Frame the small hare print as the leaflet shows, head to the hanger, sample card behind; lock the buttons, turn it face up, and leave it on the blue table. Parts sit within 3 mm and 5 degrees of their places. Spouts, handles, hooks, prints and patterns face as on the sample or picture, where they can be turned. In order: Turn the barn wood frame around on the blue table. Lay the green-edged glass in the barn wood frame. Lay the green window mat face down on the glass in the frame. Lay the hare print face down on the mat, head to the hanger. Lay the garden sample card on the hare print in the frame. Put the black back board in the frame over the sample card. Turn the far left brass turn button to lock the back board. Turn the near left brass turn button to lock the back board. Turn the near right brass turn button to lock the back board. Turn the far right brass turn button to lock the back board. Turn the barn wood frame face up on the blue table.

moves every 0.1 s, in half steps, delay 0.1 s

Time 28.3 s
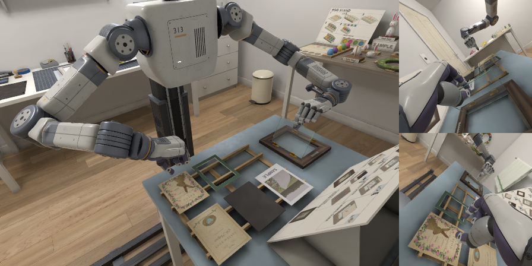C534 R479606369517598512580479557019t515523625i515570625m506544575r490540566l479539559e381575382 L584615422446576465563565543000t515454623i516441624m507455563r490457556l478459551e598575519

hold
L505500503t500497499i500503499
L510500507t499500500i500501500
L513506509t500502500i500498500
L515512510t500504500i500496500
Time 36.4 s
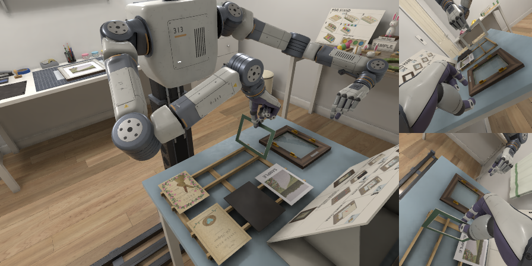C534 R545598405492600497585509552000t515541624i516553625m507545563r490542556l478541551e459573359 L625614435465591476574542552018t515476624i515430625m507457574r490460566l478461559e605566510

R583504531522504464500
R580510531522504464500
R580516531524506465500
R579524530524506465500
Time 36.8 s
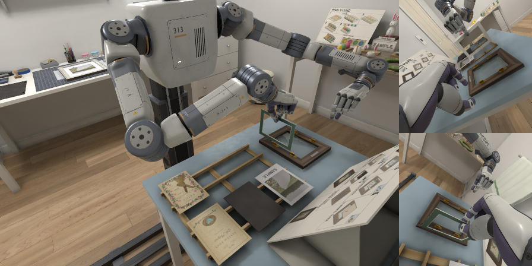C534 R563598412517598513585479548000t515541624i516553625m507545563r490542556l478541551e463582366 L625614435465591476574542552018t515476624i515430625m507457574r490460566l478461559e605566510

R569530526522504464500
R548534519522504464500
R525528510518504474500
R508516503510502485500
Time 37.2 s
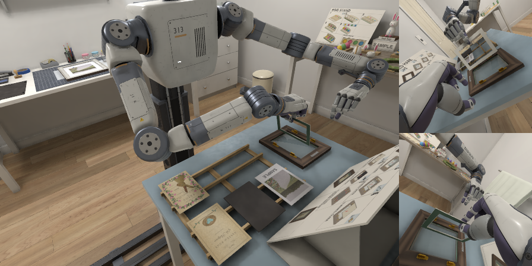C534 R577604417539588527579453540000t515541624i516553625m507545563r490542556l478541551e463592375 L625614435465591476574542552018t515476624i515430625m507457574r490460566l478461559e605566510

R502504501
hold
hold
R515514513498502492500
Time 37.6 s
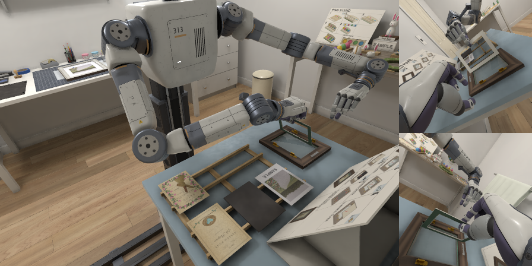C534 R577605417543586529577449538000t515541624i516553625m507545563r490542556l478541551e461595377 L625614435465591476574542552018t515476624i515430625m507457574r490460566l478461559e605566510

R529526525497504486500
R536532532498502489500
R532524524
R520520516
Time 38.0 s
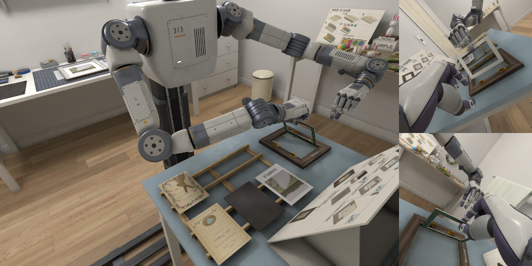C534 R583609422549583527574444538000t515541624i516553625m507545563r490542556l478541551e463597382 L625614435465591476574542552018t515476624i515430625m507457574r490460566l478461559e605566510

R507518507
R498510503
R498504503
R503504499503498502500
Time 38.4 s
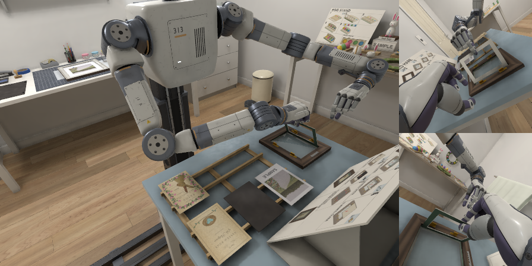C534 R585612423549583527574444538000t515541624i516553625m507545563r490542556l478541551e465598384 L625614435465591476574542552018t515476624i515430625m507457574r490460566l478461559e605566510

R508508496507496505500
R507506493507498505500
hold
hold
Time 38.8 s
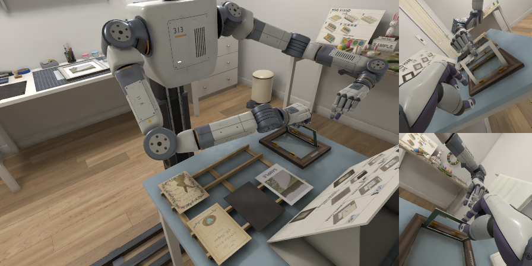C534 R586613423547583531575445537000t515541624i516553625m507545563r490542556l478541551e467597384 L625614435465591476574542552018t515476624i515430625m507457574r490460566l478461559e605566510

hold
R497502498t501506498i500496498
R492506494t499500500i500499500
R488512492t500498500i500502500
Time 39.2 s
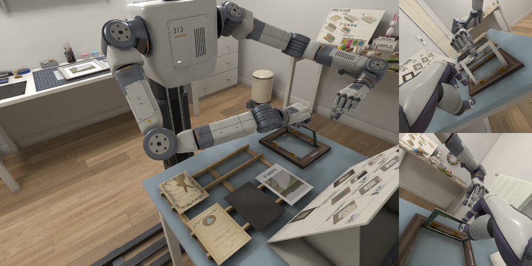C534 R585614422547583531575445537000t515541624i516553625m507545563r490542556l478541551e466597384 L625614435465591476574542552018t515476624i515430625m507457574r490460566l478461559e605566510

R488516489t500496500i499504500
R486522488t501489500i499511500m500500502r500499502l500499501
R485526490t500484500i499516500m500497504r500497503l501497503
R485530490i499512500m500500505r500499506l501499505
